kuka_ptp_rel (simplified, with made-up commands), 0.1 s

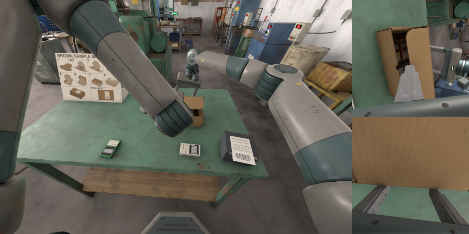R joints 95 15 -92 64 -78 82 -130, 742 -33 54, 1 20 -98, 2 98 20, 90. L joints 131 4 -119 138 57 -81 49, 537 2 153, 81 -3 -58, 58 -3 81, 0. Torso joints 553. Base. Head 1 43. Camera 138 1 483, 73 1 -69, 2 -100 0

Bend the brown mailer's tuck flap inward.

R: PTP_REL {A1 -0.06, A2 0.02, A3 -0.03, A4 0.09, A5 -0.06, A6 -0.09, A7 0.05}
L: PTP_REL {A1 0.57, A2 0.88, A3 0.53, A4 -0.50, A5 1.62, A6 2.00, A7 -1.56}
L: GRIP(0.4)
SET_torso({t1 1.1})
